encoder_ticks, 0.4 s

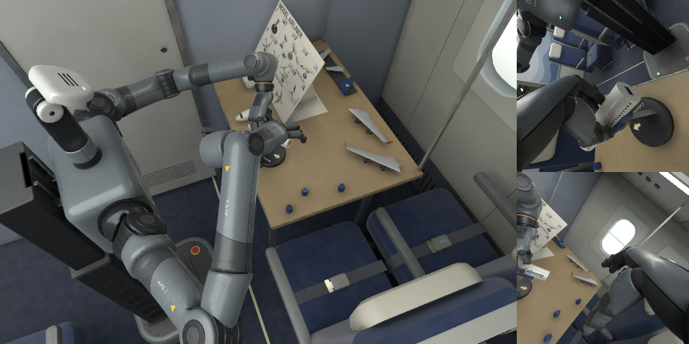R joints 48 95 -10 127 -97 71 -136, 471 -171 1218, 30 7 -95, 94 17 31, 96, tips 17 -13 122, 29 106 123, 6 107 125, -18 107 121. L joints 55 38 -33 87 106 -99 -107, 561 61 993, 21 -39 -90, 89 45 1, 33, tips 14 -21 123, 26 -72 124, 6 -71 123, -13 -42 57. Torso joints 652. Base. Camera 210 -648 1939, 21 51 -84, 88 -47 -6
2591,3127,1937,3491,950,2852,499,96,17,-13,122,29,106,123,6,107,125,-18,107,121,2673,2482,1674,3033,3258,920,828,33,14,-21,123,26,-72,124,6,-71,123,-13,-42,57,652,0,0,2048

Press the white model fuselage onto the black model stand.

2588,3130,1941,3491,952,2851,498,96,17,-13,122,29,106,124,6,107,125,-18,107,121,2683,2487,1664,3036,3265,917,837,18,25,-75,93,23,-43,114,6,-43,111,-13,-42,56,652,0,0,2048
